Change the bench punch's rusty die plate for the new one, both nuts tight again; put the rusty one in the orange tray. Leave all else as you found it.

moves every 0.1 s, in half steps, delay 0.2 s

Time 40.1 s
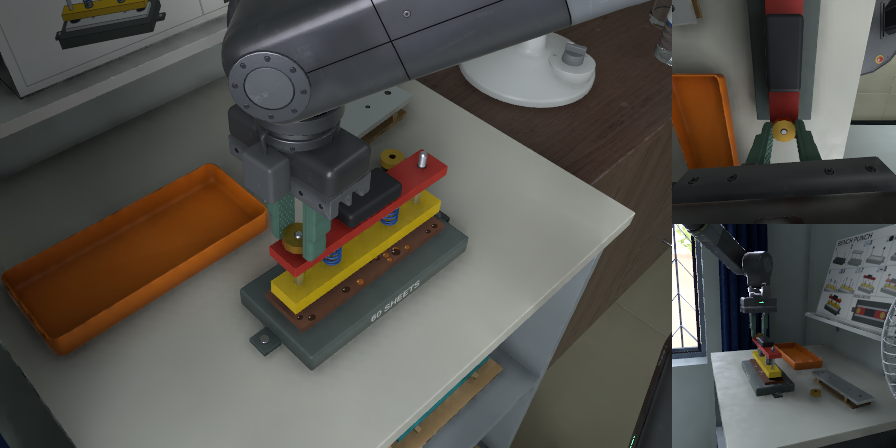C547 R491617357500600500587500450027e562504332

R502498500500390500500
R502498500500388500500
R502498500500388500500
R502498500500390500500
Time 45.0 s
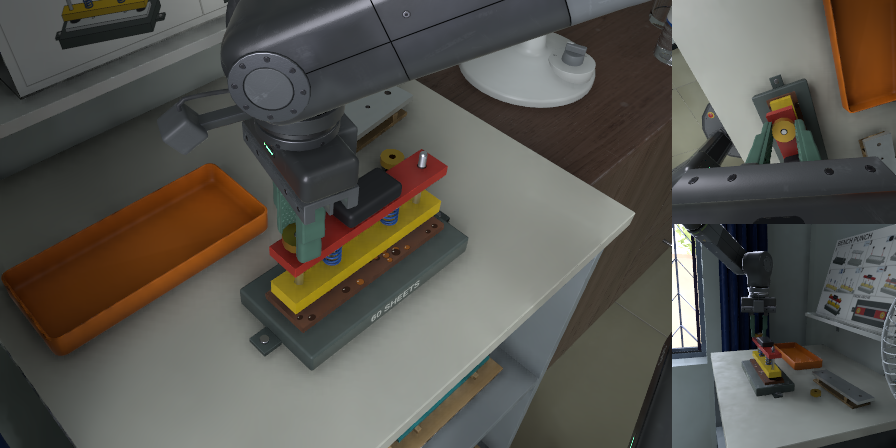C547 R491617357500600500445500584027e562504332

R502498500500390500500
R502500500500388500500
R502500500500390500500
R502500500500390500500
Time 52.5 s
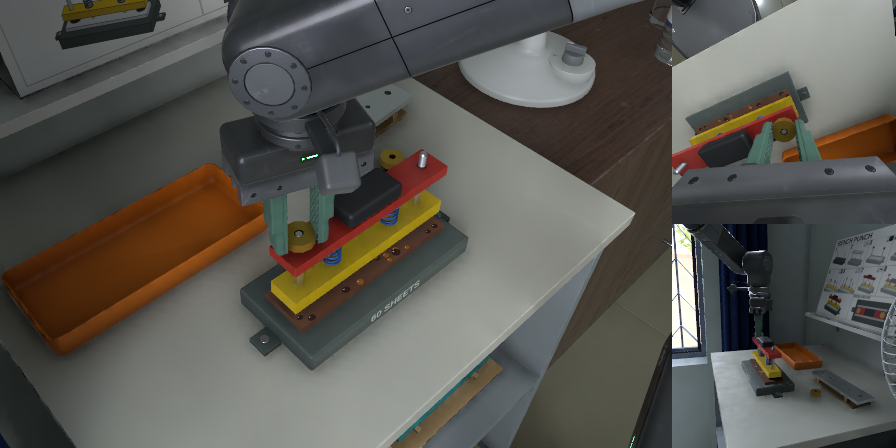C547 R491617357500600500419500441027e563504332

R502500500500390500500
R502500500500390500500
R502500500500388500500
R502500500500388500500
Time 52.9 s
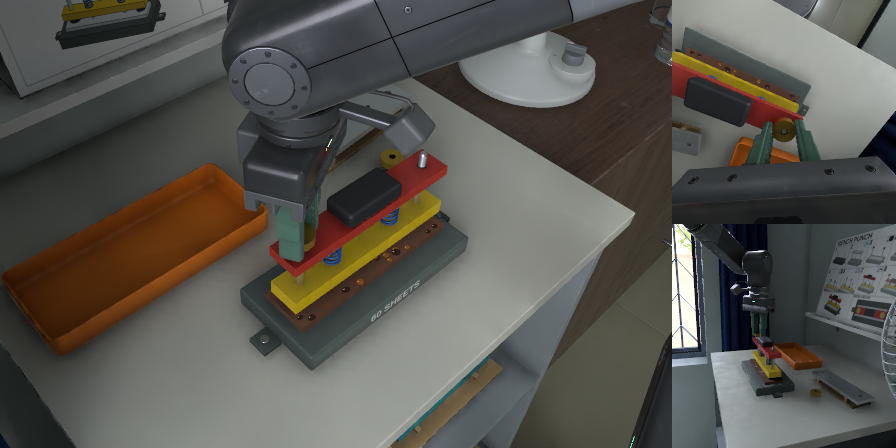C547 R491617357500600500490500401027e563504332

R502500500500390500500
R502500500500390500500
R502500500500388500500
R502500500500388500500
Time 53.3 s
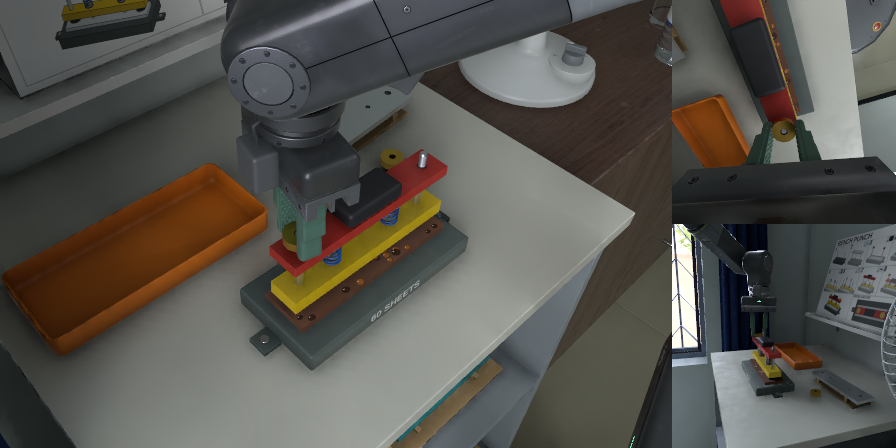C547 R491616357500600500567500426027e563504332

R502500500500390500500
R502500500500390500500
R502500500500388500500
R502500500500388502500
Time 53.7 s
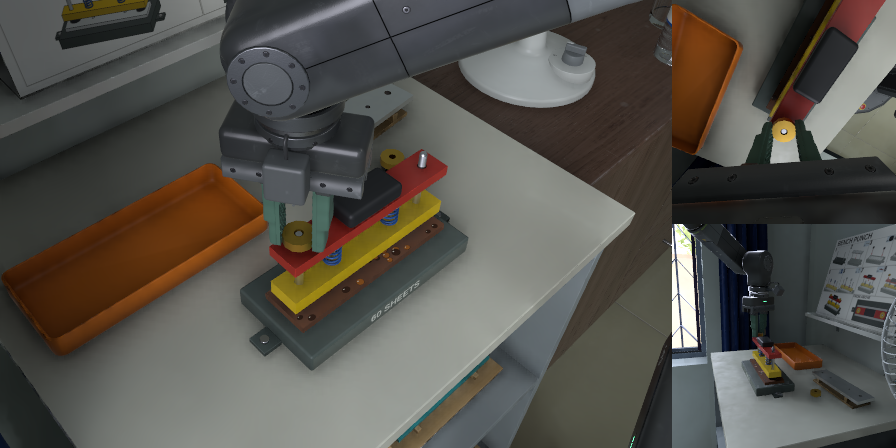C547 R491616357500600500599500489027e563504332

R502500500500390502500
R502500500500390500500
R502500500500396500511
R502500500500434500500
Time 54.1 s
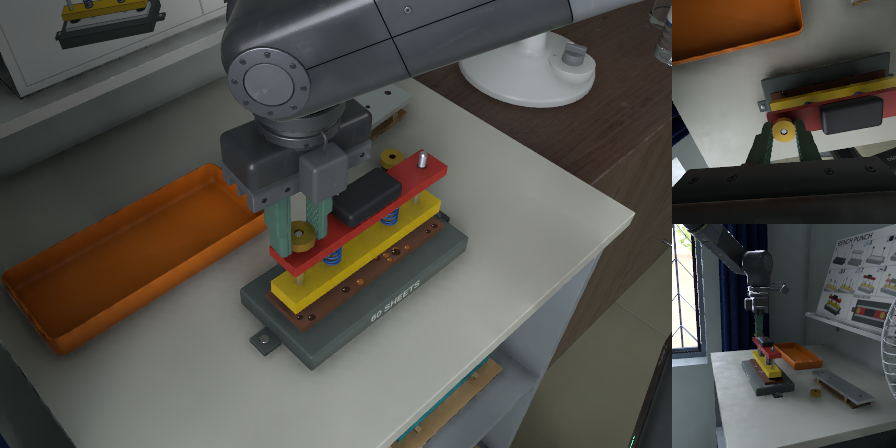C547 R491616357500600500567500574027e563504332

hold
hold
hold
R502498500
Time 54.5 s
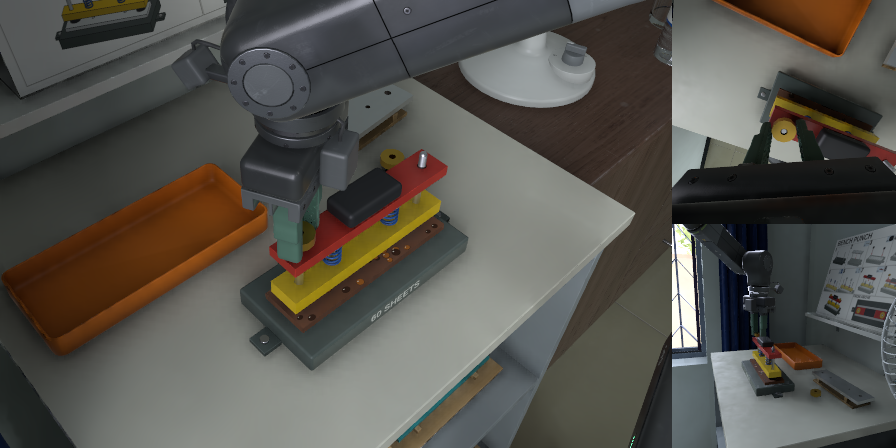C547 R491617357500600500533500594038e563504332

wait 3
R502498500500546500500
R502498500500592500500
R502498500500608502500
R502500500500610502500
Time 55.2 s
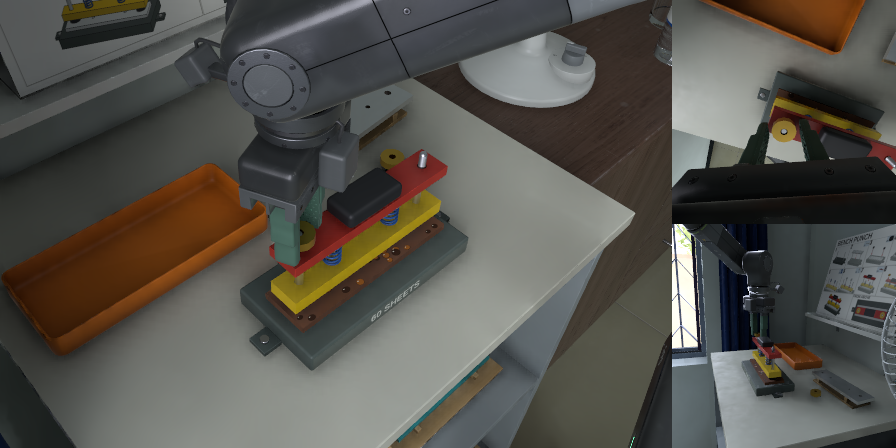C547 R491616357500600500555500584038e563504332

R502500500500612500500
R502498500500612500500
R502498500500610500500
R502498500500610500500
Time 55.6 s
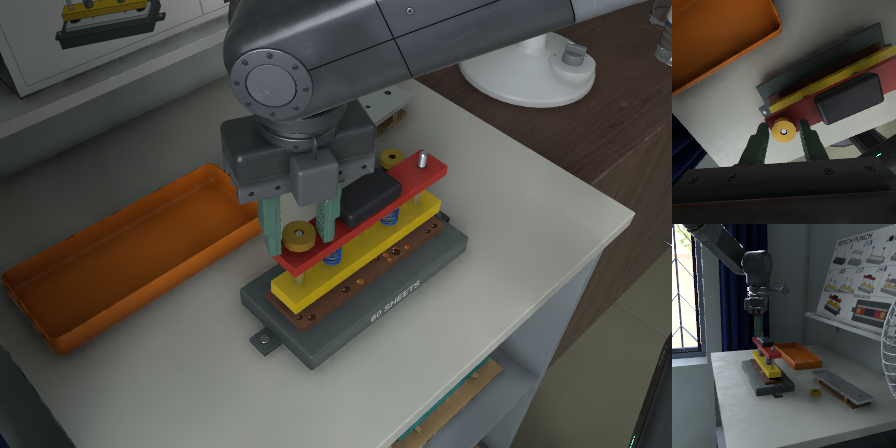C547 R491617357500600500599500516038e563504332

R502500500500612500500
R502500500500612500500
R502498500500610500500
R502498500500610500500
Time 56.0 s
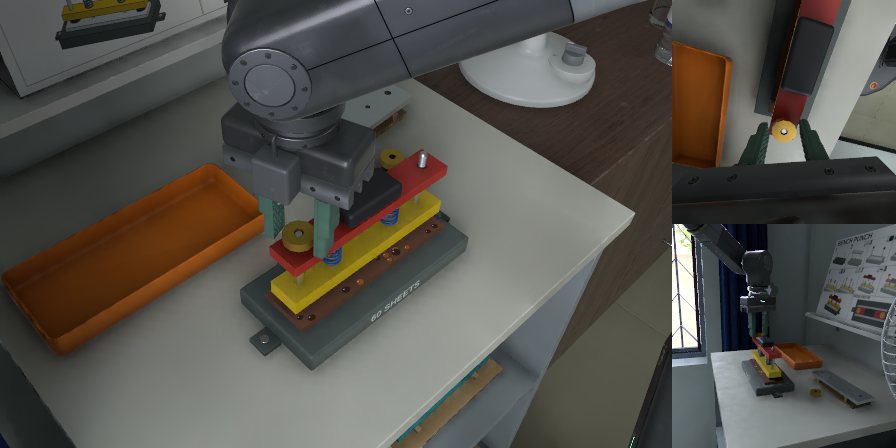C547 R491617357500600500578500437038e563504332

R502498500500610500500
R502500500500610500500
R502500500500612502500
R502498500500612502500
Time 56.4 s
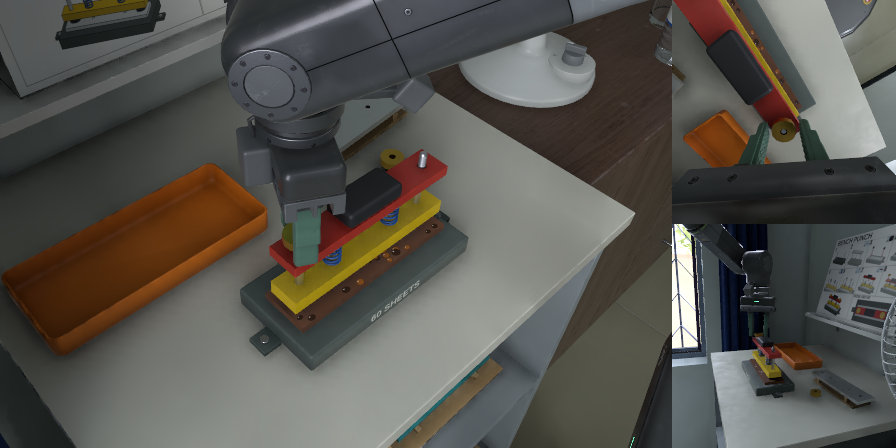C547 R491616357500600500506500400038e563504332

R502498500500610500500
R502498500498610500500
R502500500498612500500
R502498500500612500500
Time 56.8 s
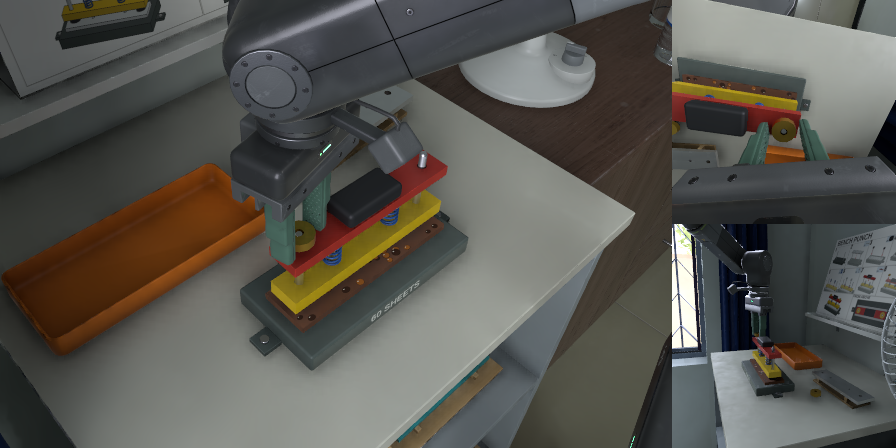C547 R491617357500600500430500428038e563504332

R502498500500610500500
R502498500500610500500
R502500500500610500500
R502500500500610500500
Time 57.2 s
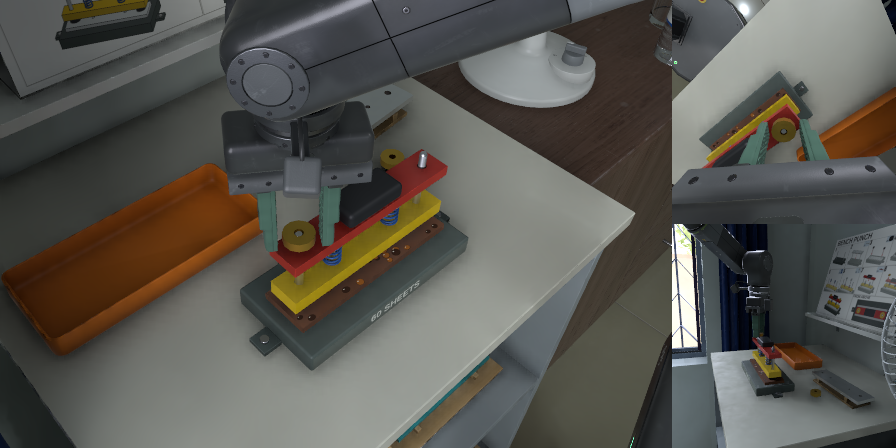C547 R491616357500600500400500504038e563504332

R502498500500610500500
R502498500500600500462
R502498500502564502500
R504500500502526502500
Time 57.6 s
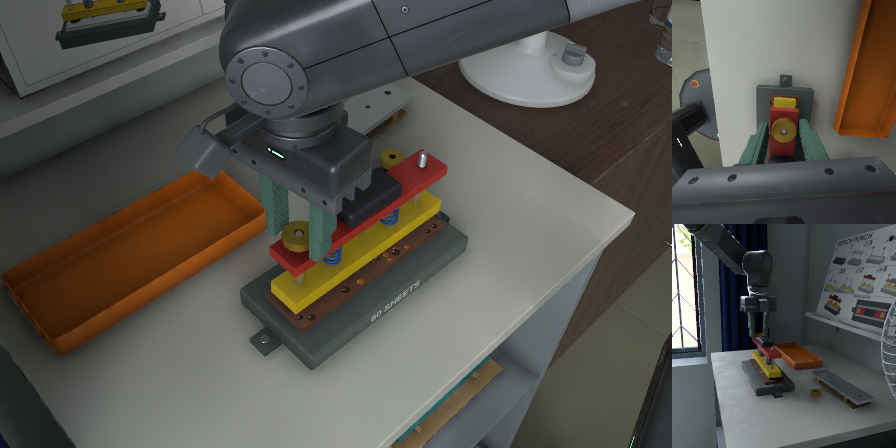C547 R491616357500600500435501576038e563504332

R504500500500506500500
R502498500
hold
R502498500500492500500
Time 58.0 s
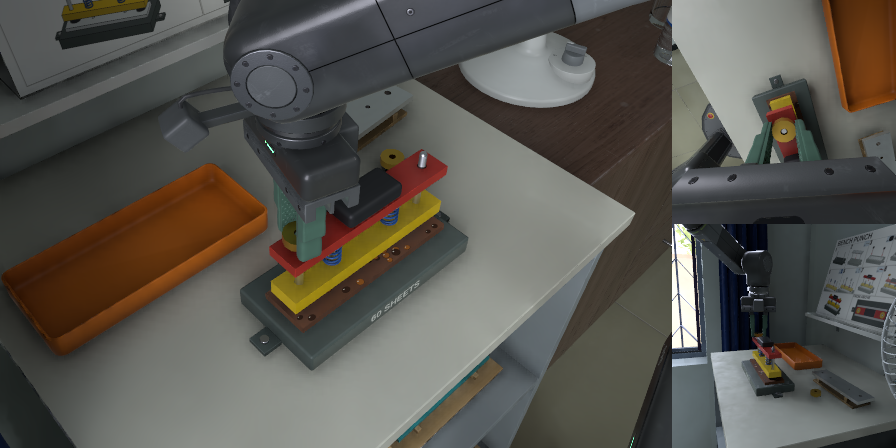C547 R491617357500600500452500588027e563504332

R502498500500452500500
R502498500500412500500
R502498500500394500500
R502498500500390500500
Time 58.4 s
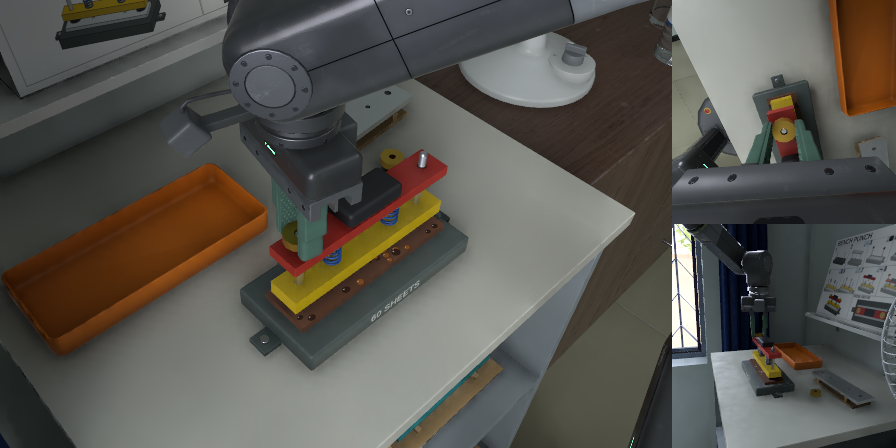C547 R491616357500600500432500573027e563504332

R502498500500388500500
R502498498500388500500
R502498498500388500500
R502498500500390500500
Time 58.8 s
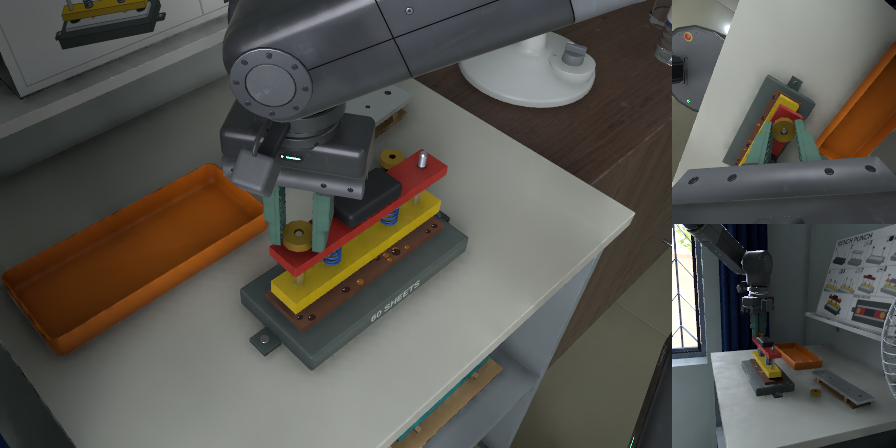C547 R491616357500600500400500499027e563504332

R502498500500390500500
R502498500500388500500
R502498500500388500500
R502498500502390500500
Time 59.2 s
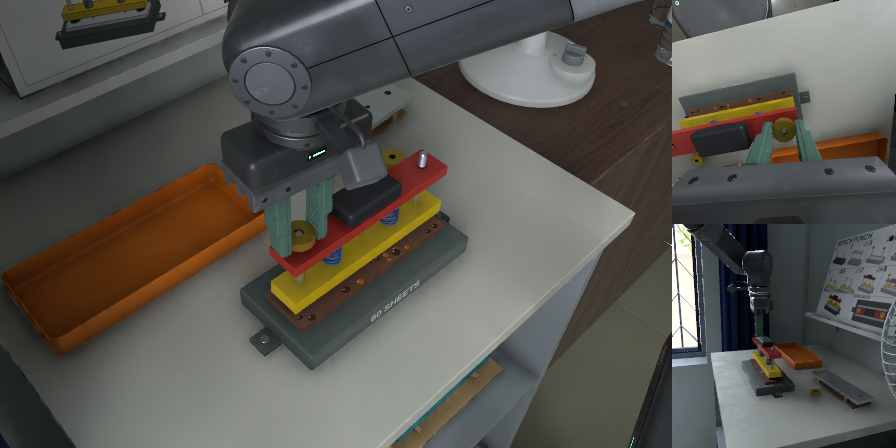C547 R491616357500600500434500425027e563504332

R502498500502390500500
R502498500500388500500
R502498500500388500500
R502498500502390500500
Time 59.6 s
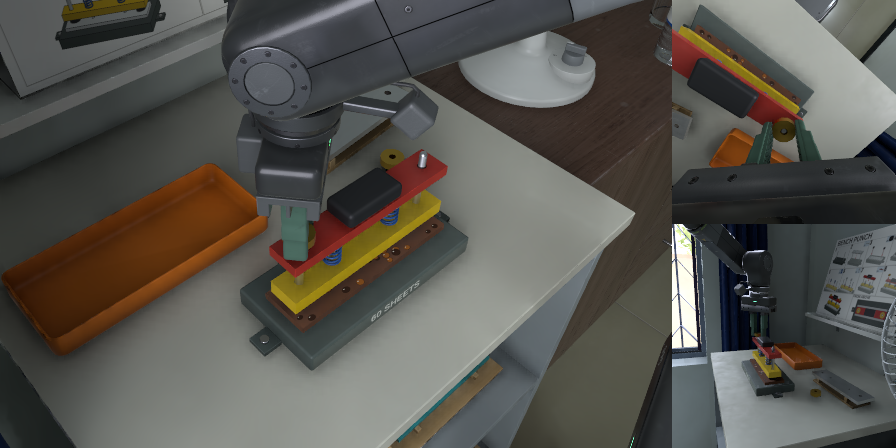C547 R491616357500600500511500401027e563504332

R502498500500390500500
R502498500500388500500
R502498500500388500500
R502498500500390500500
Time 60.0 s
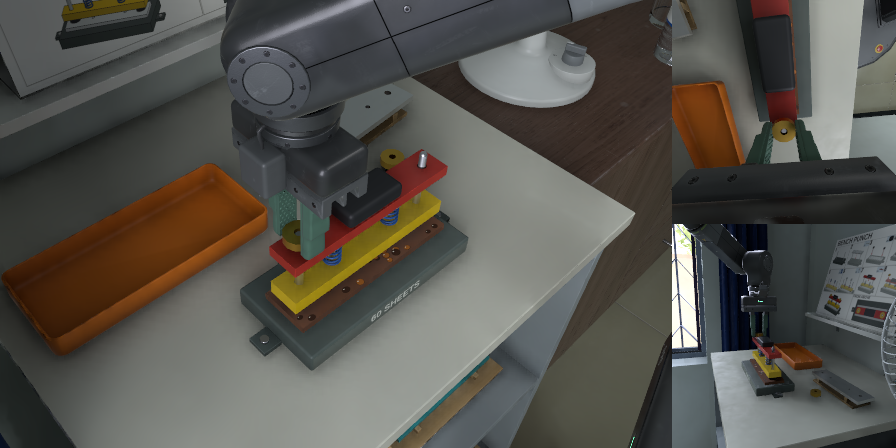C547 R491616357500600500581500441027e563504332

R502498500500390502500
R502498500500388500500
R502498500500388500500
R502498500500390502500
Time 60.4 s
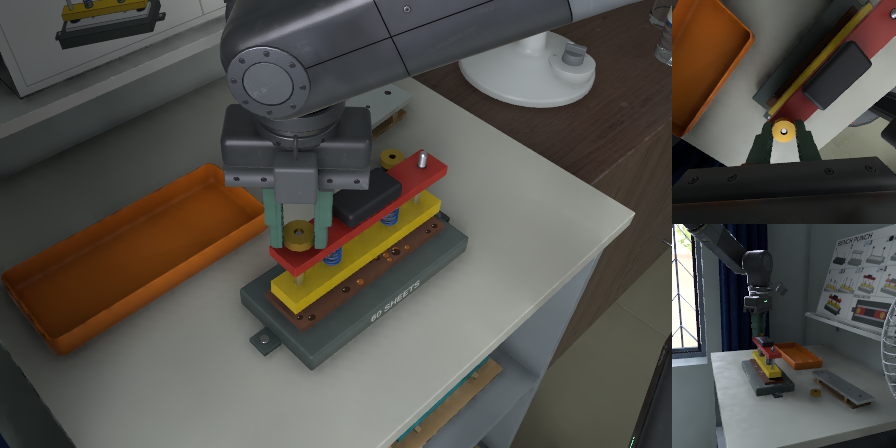C547 R491616357500600500598500521027e563504332

R502498500500390500500
R502498500500396500511
R502498500500434502500
hold
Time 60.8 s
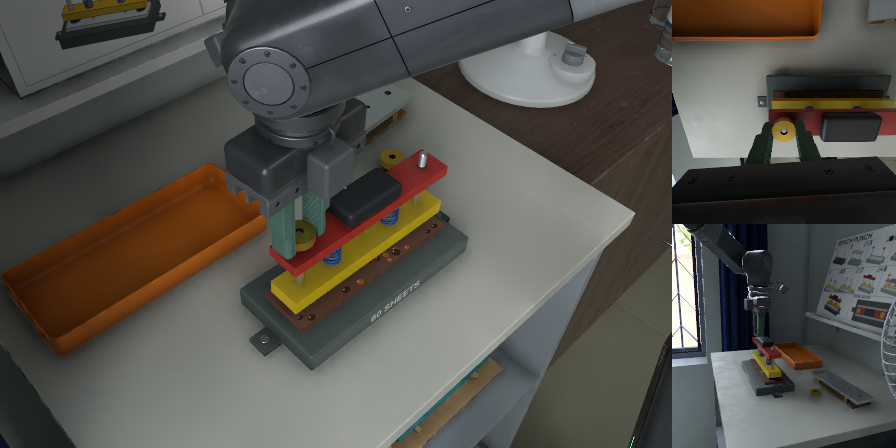C547 R491616357500600500551500586027e563504332

hold
R502498500500500500500
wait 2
R502500500500544500500
R502500500500586500500
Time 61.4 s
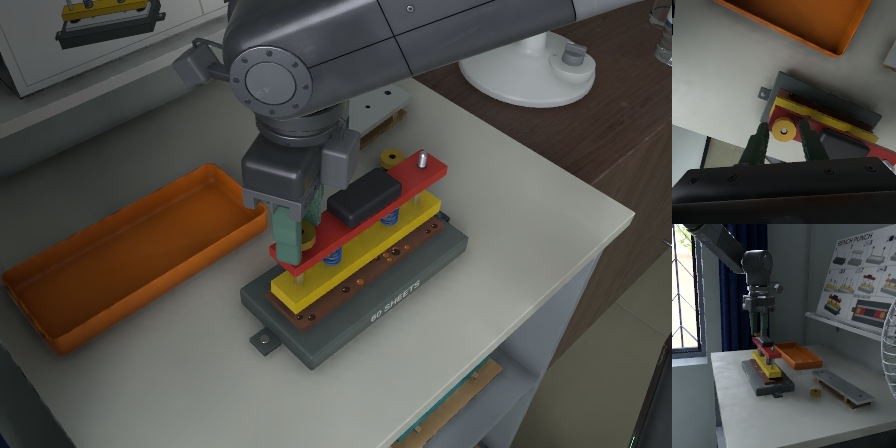C547 R491616357500600500533500594038e563504332

R502500500500602500500
R502498500500602500500
R502498500500602500500
R502498500500602500500
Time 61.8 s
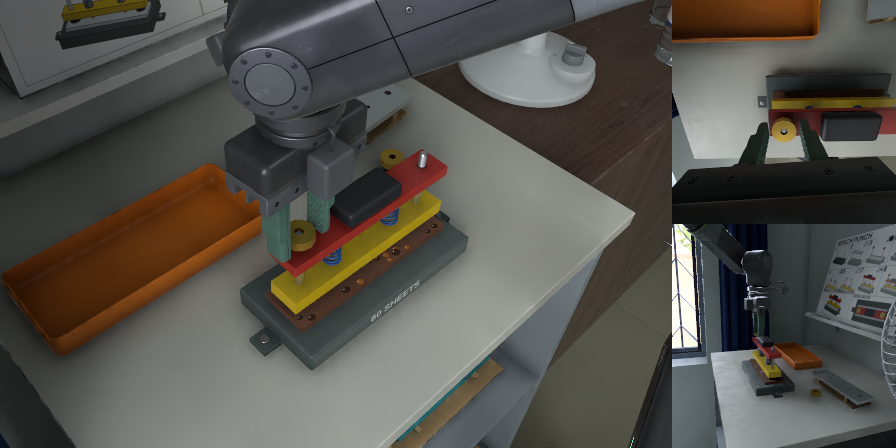C547 R491616357500600500581500559038e563504332

R502498500500604500500
R502500500500604500500
R502500500500602500500
R502498500500602500500
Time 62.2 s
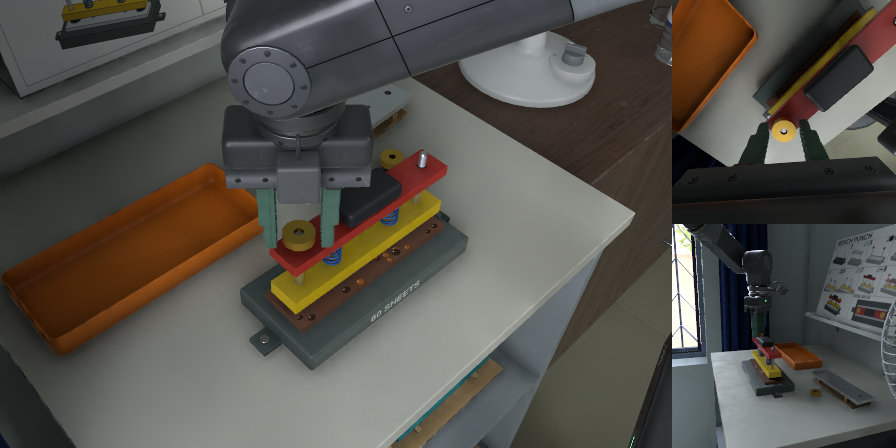C547 R491616357500600500600500495038e563504332

R502498500500602500500
R502498500500602500500
R502500500500604500500
R502500500500604500500
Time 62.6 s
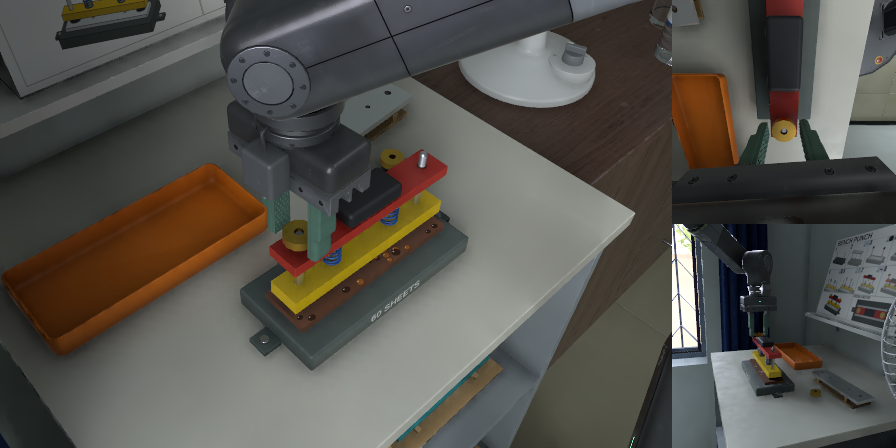C547 R491616357500600500561500420038e563504332

R502498500500602500500
R502498500500602502500
R502498500500602502500
R504498500500602500500
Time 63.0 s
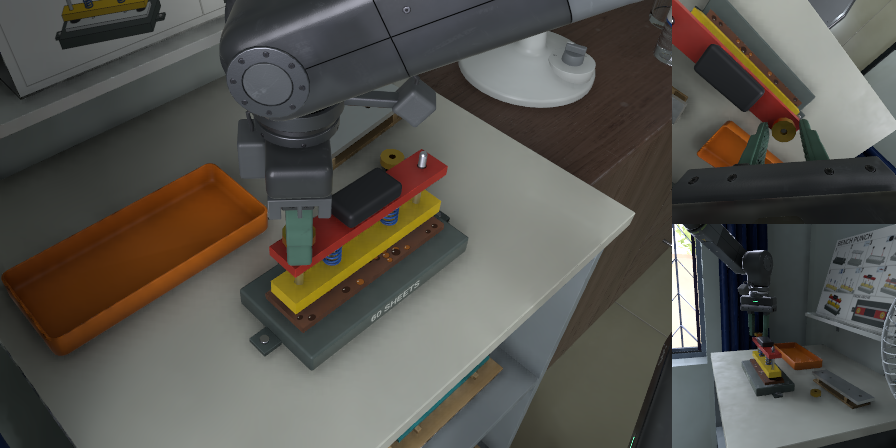C547 R491616357500600500487500401038e563504332

R502498500500602500500
R502500500500592500462
R502500500500558500500
R502498500500524500500
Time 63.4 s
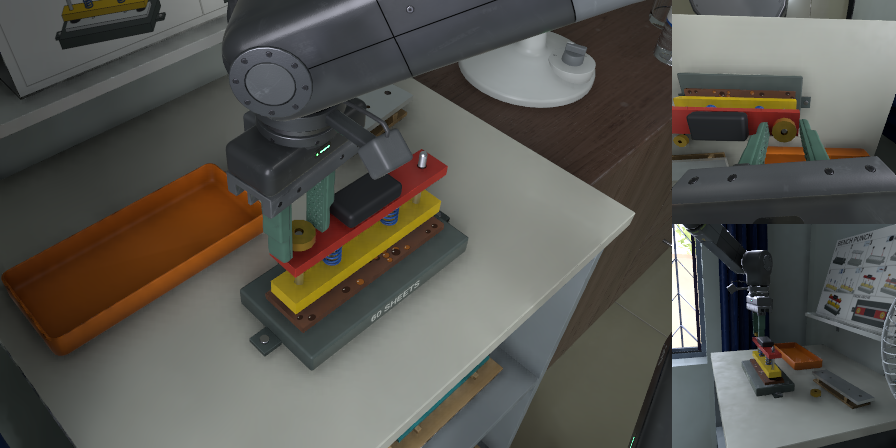C547 R491616357500600500422500437038e563504332

hold
R502498500
hold
R502498500500492500500
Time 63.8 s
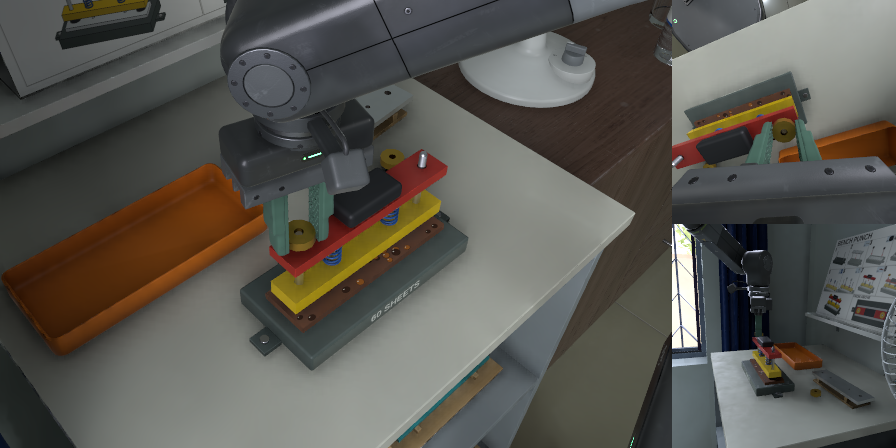C547 R491616357500600500412500452027e563504332

R502498500500456500500
R502498500500416500500
R502498500500398500500
R502498500500394500500
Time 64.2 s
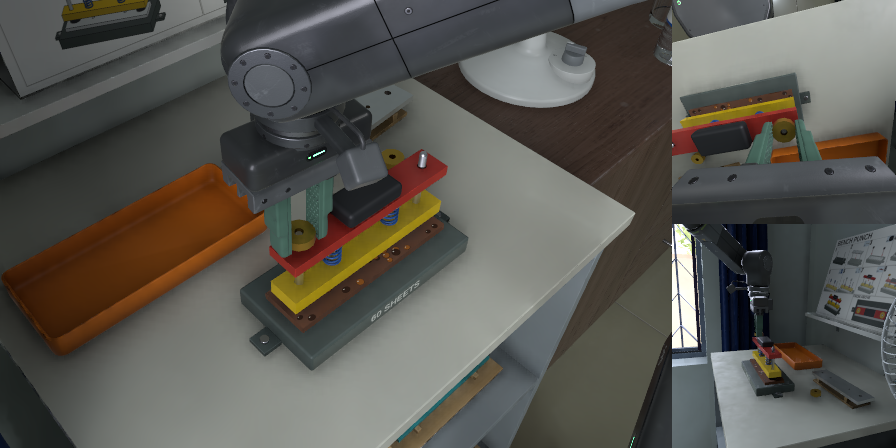C547 R491616357500600500432500427027e563504332

R502498500500394500500
R502498500500394500500
R502498500500394500500
R502498500500394500500
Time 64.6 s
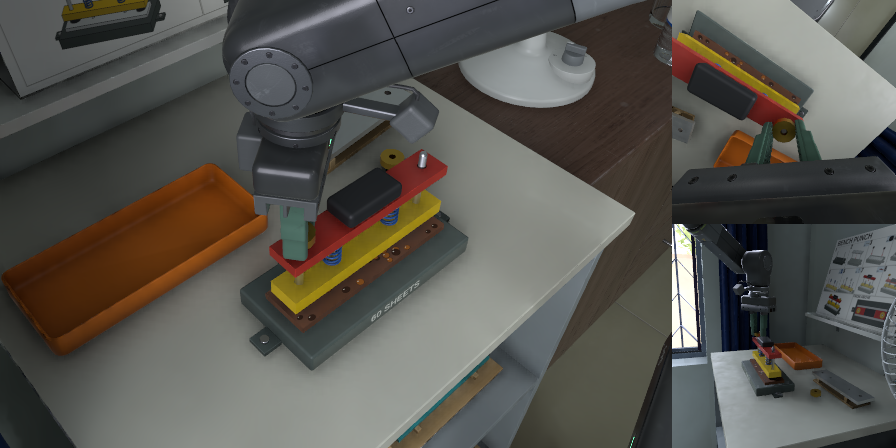C547 R491616357500600500505500400027e563504332

R502498500500394500500
R502498500500394500500
R502498498500394500500
R502498498500394500500
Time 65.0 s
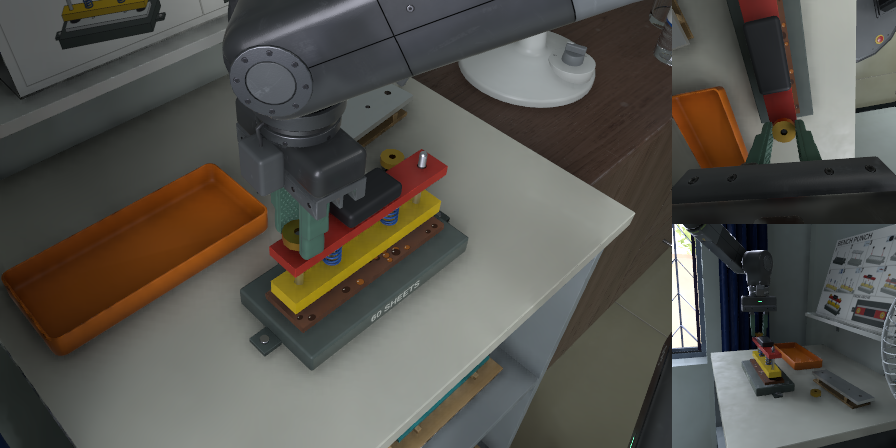C547 R491616357500600500575500434027e563504332

R502498498500394500500
R502498498500394500500
R502498498500394500500
R502498498500394500500
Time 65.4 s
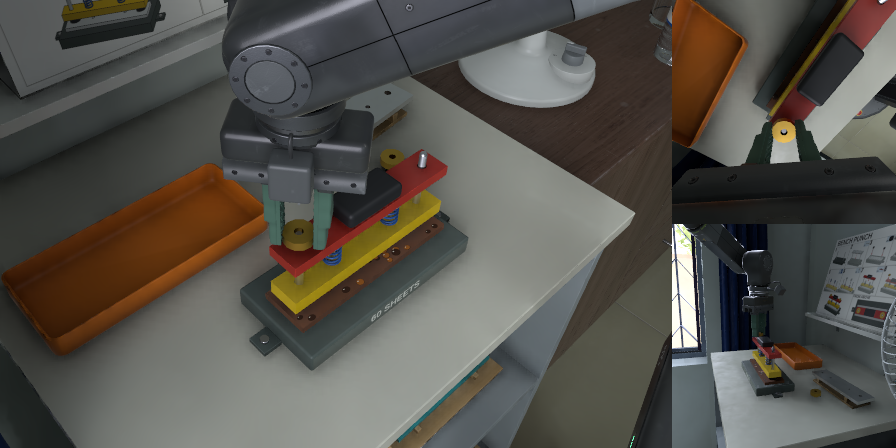C547 R491616357500600500600500508027e563504332

R502498498500394500500
R502498500500402500500
R502494500500440500500
R504490500500478500500
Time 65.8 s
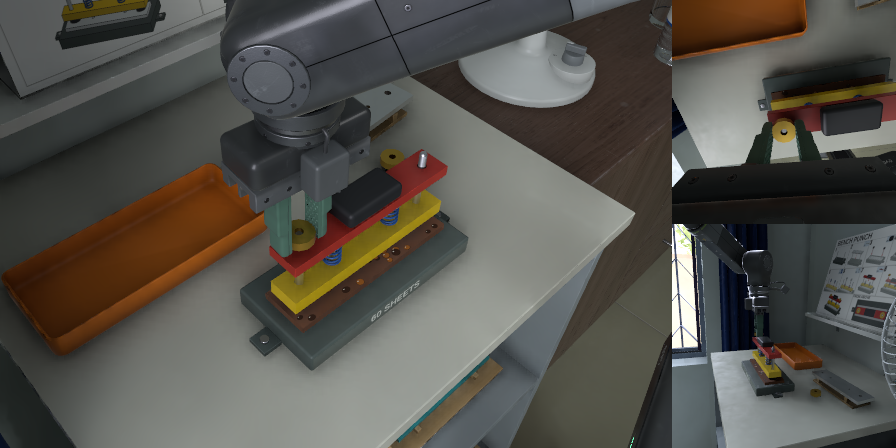C547 R491616357500600500566500575027e563504332

hold
R502496500
hold
hold
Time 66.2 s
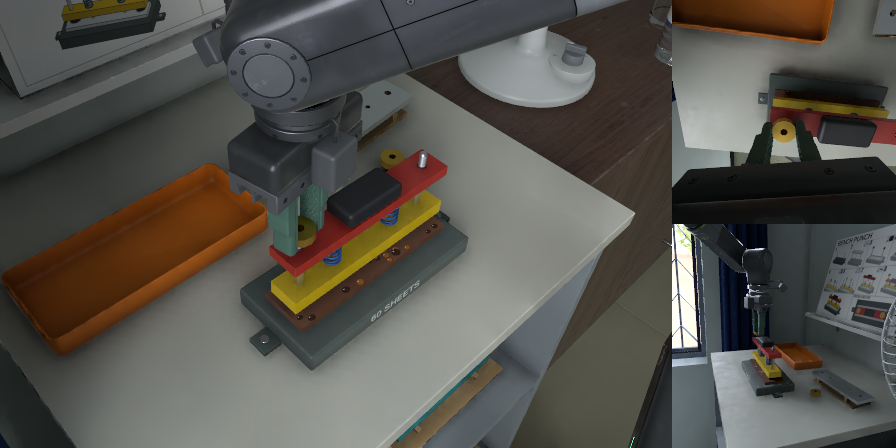C547 R491615357500600500558500581027e564504332

R502472500
R500452498500504500500
R488458494500518502500
R470484488500534500500
R450514482500562500500
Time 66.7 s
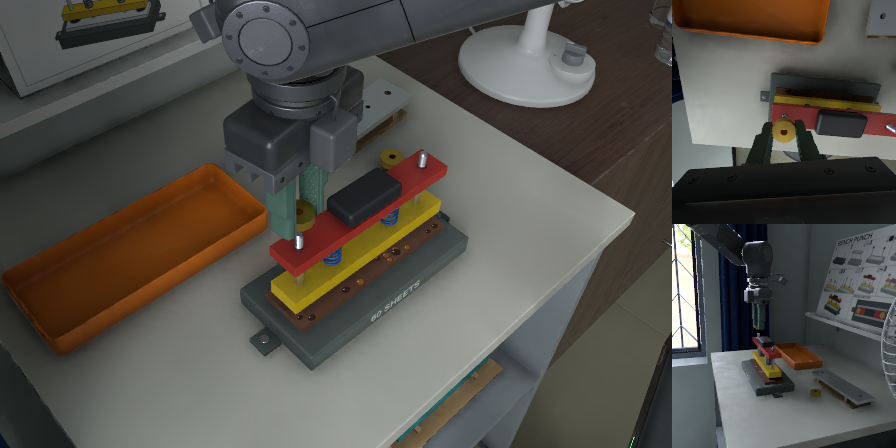C547 R490608356500600500563500578027e566503331

R438540478500590500500
R434556476500602500500
R436562478500606502500
R442566478500606502500
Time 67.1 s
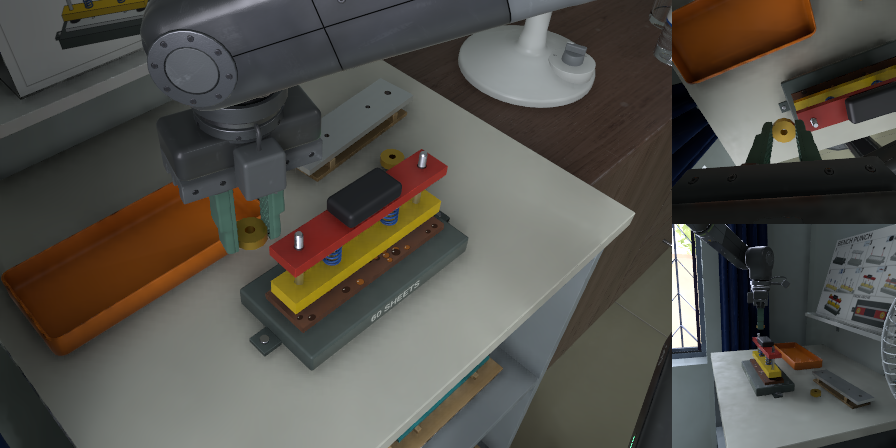C547 R477615352501600500596499529027e554508330

R446570480500606502500
R454576484500606500500
R464580486500598500500
R482572492500564502500
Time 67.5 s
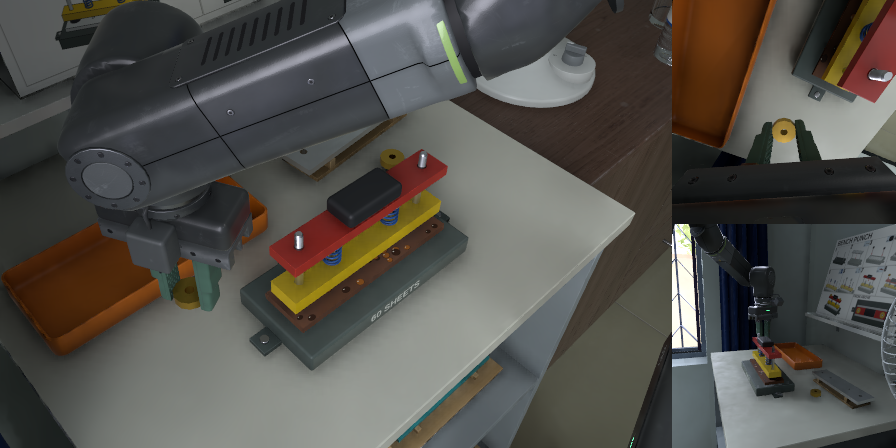C547 R465631348501600500587500451027e538518329

R496556498500530502500
R502534500
R502518500500502500513
R502506500
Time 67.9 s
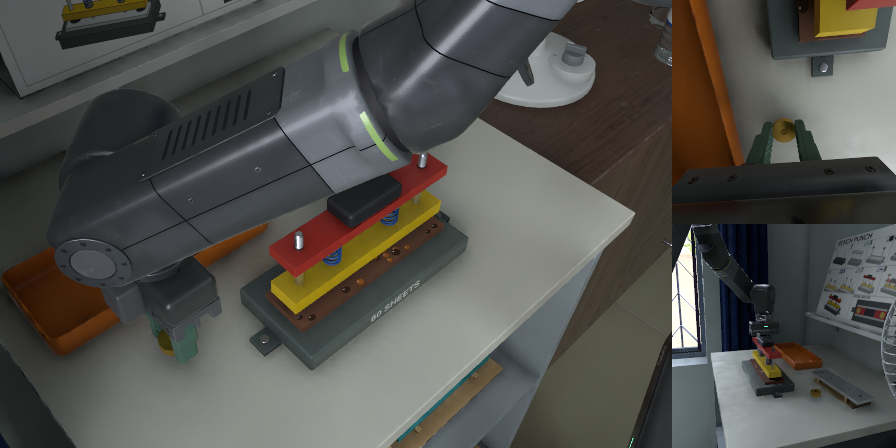C547 R462644346500600500568500427027e530525329

hold
hold
hold
hold
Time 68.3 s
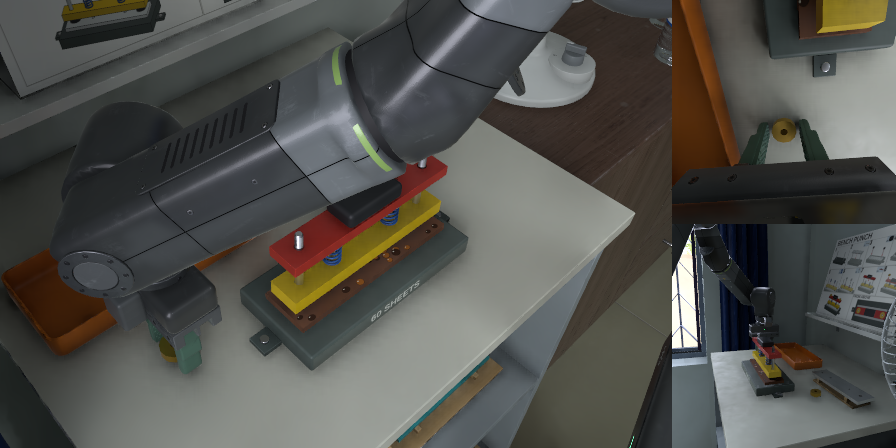C547 R462645346500600500568500427040e530525329

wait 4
R504498502
hold
hold
hold
R502472500500500502514
R504444502
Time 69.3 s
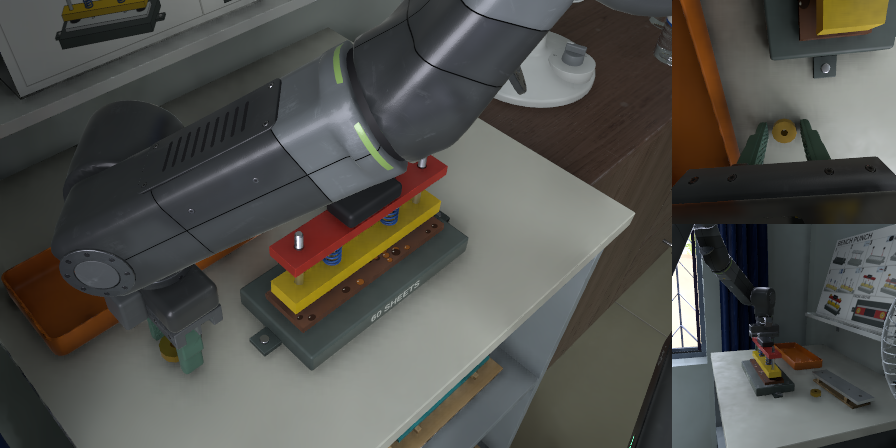C547 R462645347500600500568500427040e530525329

R512418506
R520406510
R536406520
R554416530
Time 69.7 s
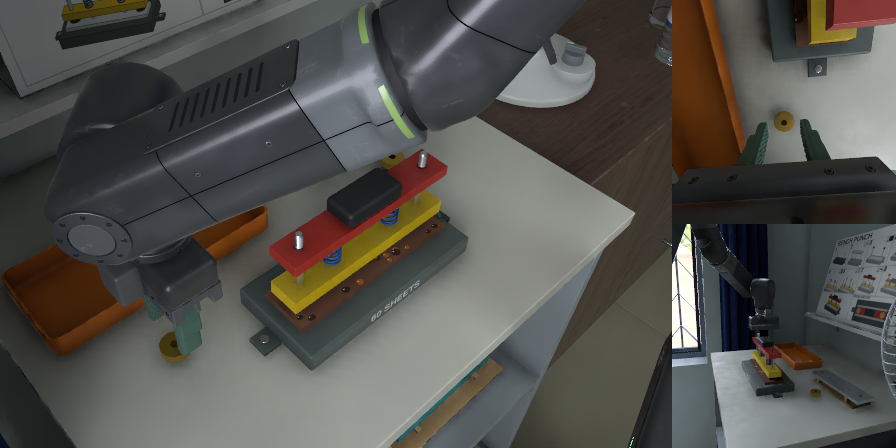C547 R464632347499600500568501427046e539518329

R570428538
R580440542
R586454546
R590462550
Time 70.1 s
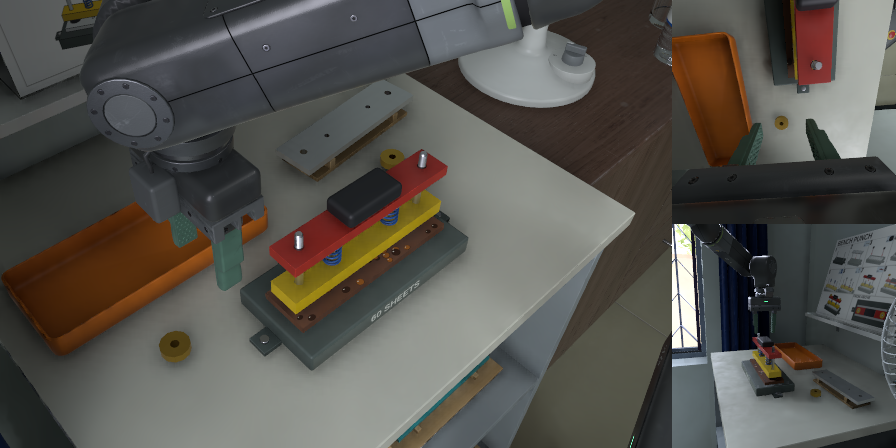C547 R476615354499600500568501427054e555508332

R592470552500500498500
R590478550
R578492542
R564508534
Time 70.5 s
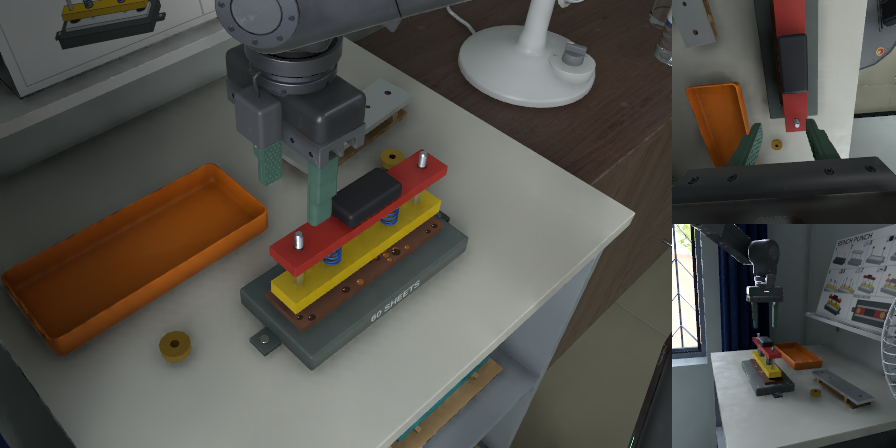C547 R495607365500600500568500427054e571501334

R538534520
R516556508
R504578502
R502590502
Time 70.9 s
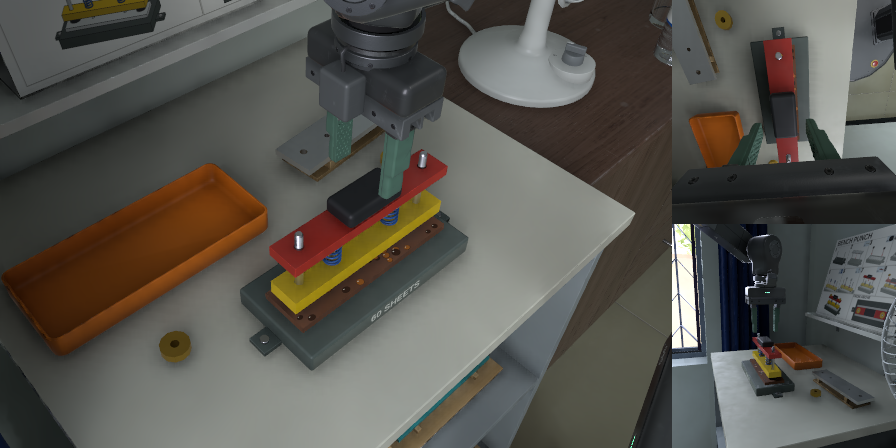C547 R506612371500600500568500427054e573501336

R502580500
R500558500
R502536500500502502500
R502522500500504502460
